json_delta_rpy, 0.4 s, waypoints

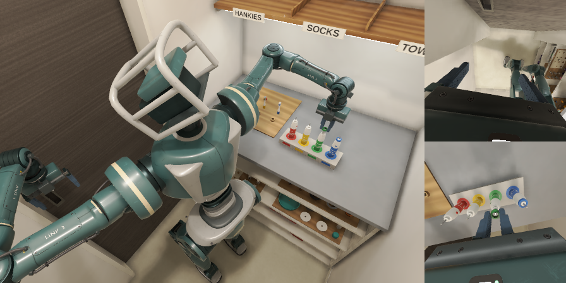R -171 -540 180, 0 0 -100, -99 -11 0, 19. L 311 402 251, 0 0 -100, 0 -100 0, 110. Base. Camera -375 241 943, 51 -40 -76, -69 -72 -9

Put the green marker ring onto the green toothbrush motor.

{"right": {"position": {"x": -0.3, "y": 0.4, "z": -16.0}, "rotation": {"roll": -0.7, "pitch": 0.0, "yaw": 0.0}, "grip": 0.10}, "left": {"position": {"x": 0.0, "y": 0.0, "z": 0.1}}, "base": {"forward": -0.2, "left": 0.1, "turn_left": 0.0}}
